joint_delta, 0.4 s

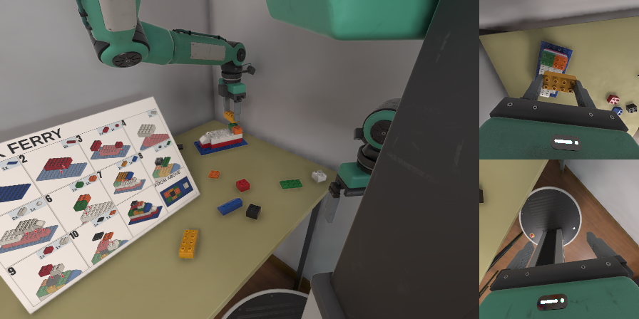R joints -37 16 -40 126 -12 -88 41, 124 -102 108, 0 0 -100, 0 -100 0, 110. L joints 49 19 -72 69 53 -79 -19, 622 114 127, -1 1 -100, -91 -42 0, 62. Torso joints 857. Base. Camera -204 190 491, 82 -11 -56, -12 -99 1

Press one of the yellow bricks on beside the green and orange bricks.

L498488492428505546394485 B500500500
